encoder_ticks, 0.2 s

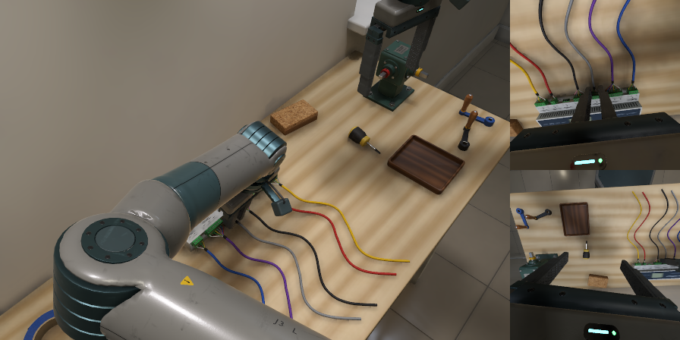R joints 108 36 -93 93 -75 96 -122, 631 -198 253, 0 0 -100, 0 100 0, 128. L joints 99 32 -114 103 -103 68 -93, 659 166 38, 25 5 -97, -20 98 0, 19. Torso joints 643. Camera 204 455 797, 53 -40 -75, -59 -80 1
3276,2453,986,3104,1192,3144,655,128,3174,2409,755,3225,878,2821,986,19,643

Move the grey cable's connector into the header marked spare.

3276,2453,986,3104,1192,3144,655,128,3172,2409,754,3225,874,2819,988,19,643
